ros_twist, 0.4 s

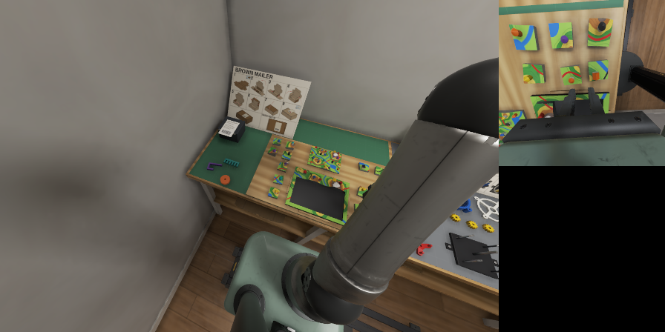R 367 -164 79, 1 0 -100, -100 -3 -1, 24. Base. Camera -3 176 724, 51 20 -84, 37 -93 0

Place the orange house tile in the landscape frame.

twist: {linear: {x: -0.068, y: -0.044, z: -0.036}, angular: {x: 0.00, y: 0.01, z: 0.03}}
gripper: {position: 0.024}
cmd_vel: {linear: {x: 0.000, y: 0.000}, angular: {z: 0.000}}
